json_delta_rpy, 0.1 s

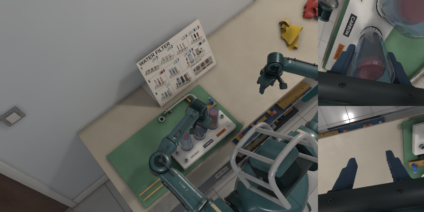R 361 -360 1063, 0 0 -100, 0 100 0, 54. L 451 -21 965, 0 0 -100, 96 27 0, 57. Base. Camera -39 374 2393, 44 -20 -88, -62 -78 -13

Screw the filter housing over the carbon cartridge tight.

{"left": {"position": {"x": 0.0, "y": 0.0, "z": 2.0}, "grip": 0.64}}
